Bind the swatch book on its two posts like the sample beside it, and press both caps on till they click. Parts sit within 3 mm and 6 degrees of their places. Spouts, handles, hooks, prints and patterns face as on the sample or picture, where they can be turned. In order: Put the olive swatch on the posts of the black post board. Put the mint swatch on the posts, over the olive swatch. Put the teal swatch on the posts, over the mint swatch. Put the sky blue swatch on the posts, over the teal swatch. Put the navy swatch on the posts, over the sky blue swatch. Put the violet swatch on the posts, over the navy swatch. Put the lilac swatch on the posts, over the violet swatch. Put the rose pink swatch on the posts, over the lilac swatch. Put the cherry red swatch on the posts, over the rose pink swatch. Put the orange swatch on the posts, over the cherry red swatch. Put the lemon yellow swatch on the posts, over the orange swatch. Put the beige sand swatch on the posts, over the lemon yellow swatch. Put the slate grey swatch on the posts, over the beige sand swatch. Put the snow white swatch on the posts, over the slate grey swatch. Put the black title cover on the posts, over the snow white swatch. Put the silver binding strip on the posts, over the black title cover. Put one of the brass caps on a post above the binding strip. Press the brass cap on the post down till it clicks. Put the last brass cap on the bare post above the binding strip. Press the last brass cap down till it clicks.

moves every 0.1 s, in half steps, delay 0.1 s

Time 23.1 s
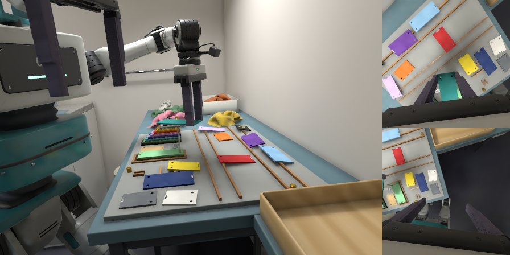C515 R459507346500600500467500405128e415453286 L497543427501600499464500407055e471474498

L438510508501444503500e483494515
L465530504501468503500
L486524500499486502500
L496510500
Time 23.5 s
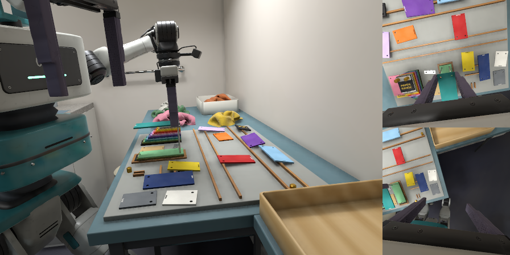C515 R459507346500600500467500405128e415453286 L483545429501600500507500400055e467473502

hold
L500500500
hold
hold
L512502503501500498500
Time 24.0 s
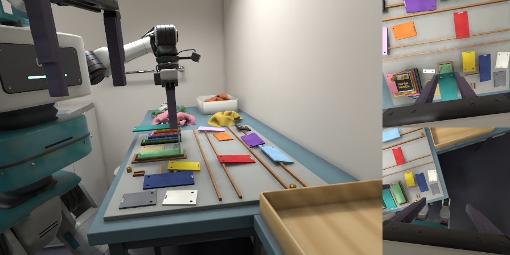C515 R459507346500600500467500405128e415453286 L482546429500600500508500400055e467474503

L523506505
L517510503501500498500
L504510500
L500512500
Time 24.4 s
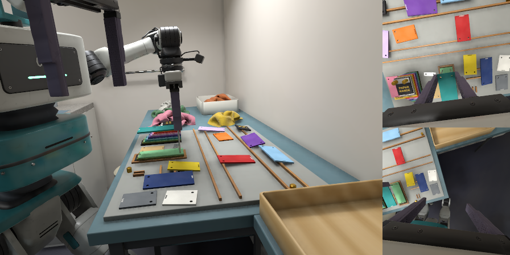C515 R459507346500600500467500405128e415453286 L486547430501600500508500400055e468474502

L500520500
L500532500
L500544500
L500548500
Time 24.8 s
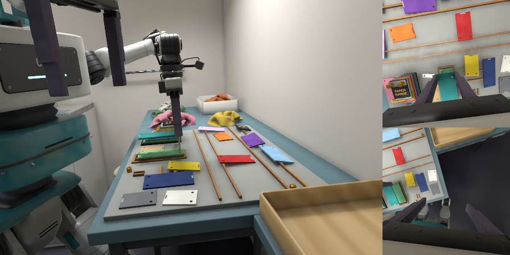C515 R459507346500600500467500405128e415453286 L486553430502600500508500400055e469476502

L500548500
L500548500e508510495
L500544500e508506491
L500528500
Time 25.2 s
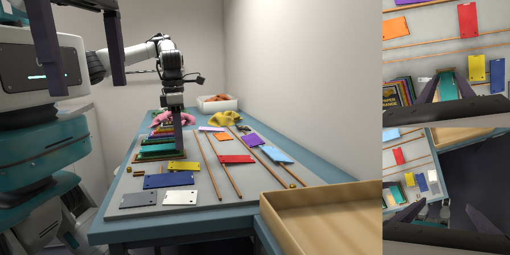C515 R459507346500600500467500405128e415453286 L486564430501600501508500400055e470479501

L500512500500500500513
hold
hold
hold
